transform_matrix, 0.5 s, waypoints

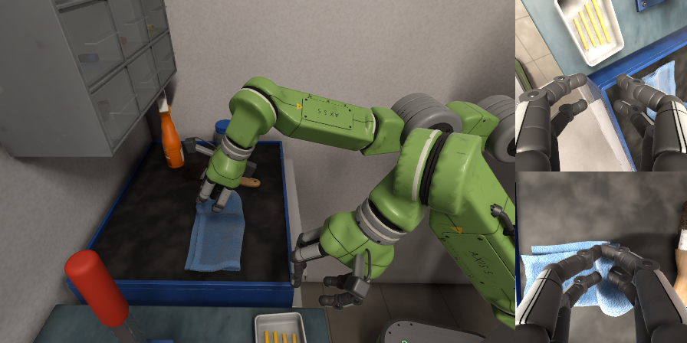R 771 -1 77, 44 5 -90, 18 -98 4, 0, tips 18 -4 147, 18 6 148, -18 13 148, -18 -7 146. L 534 154 92, 40 3 -92, 90 -18 39, 34, tips 18 25 146, 18 -25 146, -18 -25 146, -18 25 147. Camera 561 414 502, 18 -77 -61, -98 -22 -1
right matrix: 0.879 0.180 0.442 0.771 0.179 -0.983 0.046 -0.001 0.442 0.039 -0.896 0.077; gripper: 0.000; thumb: 0.018 -0.004 0.147; index: 0.018 0.006 0.148; middle: -0.018 0.013 0.148; ring: -0.018 -0.007 0.146
left matrix: 0.151 0.905 0.398 0.534 0.984 -0.178 0.030 0.154 0.098 0.387 -0.917 0.092; gripper: 0.034; thumb: 0.018 0.025 0.146; index: 0.018 -0.025 0.146; middle: -0.018 -0.025 0.146; ring: -0.018 0.025 0.147

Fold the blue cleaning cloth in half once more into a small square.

right matrix: 0.877 0.180 0.446 0.779 0.167 -0.984 0.070 -0.050 0.451 0.013 -0.892 0.046; thumb: 0.018 0.014 0.137; index: 0.018 -0.022 0.131; middle: -0.018 -0.018 0.132; ring: -0.018 0.016 0.133
left matrix: 0.436 0.800 0.412 0.567 0.865 -0.499 0.053 0.138 0.248 0.333 -0.910 0.090; gripper: 0.035; thumb: 0.018 0.025 0.147; middle: -0.018 -0.026 0.146
